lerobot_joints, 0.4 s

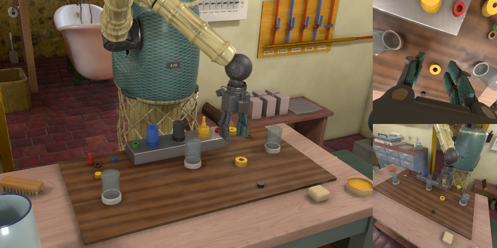R joints 128 8 41 96 -46 -54 50, 742 49 116, 0 0 -100, -10 100 0, 55. Torso joints 624. Camera 1878 -522 731, -85 30 -42, 32 95 3
{"j1.pos": 128.3, "j2.pos": 7.8, "j3.pos": 41.3, "j4.pos": 95.8, "j5.pos": -46.0, "j6.pos": -53.5, "j7.pos": 49.8, "grip.pos": 49, "t1.pos": 623.6}

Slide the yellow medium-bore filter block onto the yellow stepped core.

{"j1.pos": 122.5, "j2.pos": 4.5, "j3.pos": 40.4, "j4.pos": 88.8, "j5.pos": -46.8, "j6.pos": -52.6, "j7.pos": 48.5, "grip.pos": 49, "t1.pos": 623.9}
